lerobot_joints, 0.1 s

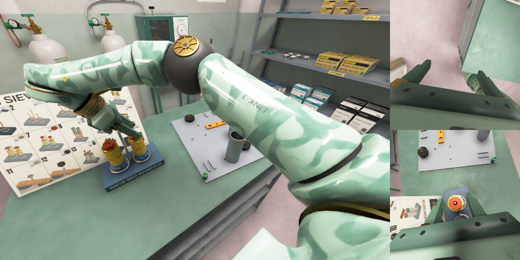R joints 119 -5 -116 58 -128 136 95, 559 -79 169, -1 -54 -84, -100 2 0, 53. L joints 156 74 -127 110 154 -127 78, 410 407 232, 0 0 -100, 0 -100 0, 110. Torso joints 275. Base. Head -34 40. Camera 162 -47 460, 63 -43 -65, -56 -83 0
{"right_j1.pos": 119.5, "right_j2.pos": -5.1, "right_j3.pos": -115.5, "right_j4.pos": 57.8, "right_j5.pos": -127.6, "right_j6.pos": 135.5, "right_j7.pos": 94.7, "right_grip.pos": 48, "left_j1.pos": 155.8, "left_j2.pos": 74.0, "left_j3.pos": -127.0, "left_j4.pos": 109.6, "left_j5.pos": 153.8, "left_j6.pos": -127.0, "left_j7.pos": 78.0, "left_grip.pos": 100, "t1.pos": 275.5, "forward.pos": 0.0, "left.pos": 0.0, "turn_left.pos": 0.0, "pan.pos": -34.3, "tilt.pos": 40.2}

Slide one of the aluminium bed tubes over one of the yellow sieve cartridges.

{"right_j1.pos": 121.7, "right_j2.pos": 1.7, "right_j3.pos": -114.1, "right_j4.pos": 68.9, "right_j5.pos": -127.7, "right_j6.pos": 135.5, "right_j7.pos": 99.0, "right_grip.pos": 65, "left_j1.pos": 155.8, "left_j2.pos": 73.9, "left_j3.pos": -127.0, "left_j4.pos": 109.7, "left_j5.pos": 153.9, "left_j6.pos": -127.0, "left_j7.pos": 78.0, "left_grip.pos": 100, "t1.pos": 275.5, "forward.pos": 0.0, "left.pos": 0.2, "turn_left.pos": 0.0, "pan.pos": -34.2, "tilt.pos": 40.2}
